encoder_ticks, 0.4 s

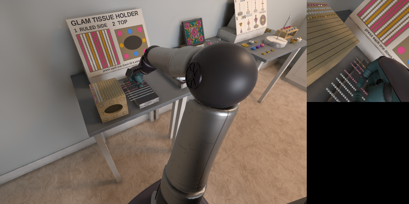R joints 55 17 37 99 17 35 -45, 546 -131 104, 3 -1 -100, 98 20 3, 0, tips 17 37 106, 18 58 108, 6 43 74, -10 40 66, -21 39 59. Torso joints 490. Base. Camera 10 109 579, 59 -38 -71, -54 -84 0
2675,2237,2469,3178,2245,2446,1531,0,17,37,106,18,58,108,6,43,74,-10,40,66,-21,39,59,490,0,0,2048

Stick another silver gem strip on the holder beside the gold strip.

2568,2251,2332,3288,2179,2229,1748,0,17,36,106,18,57,108,6,43,74,-10,41,65,-22,39,60,490,0,0,2048
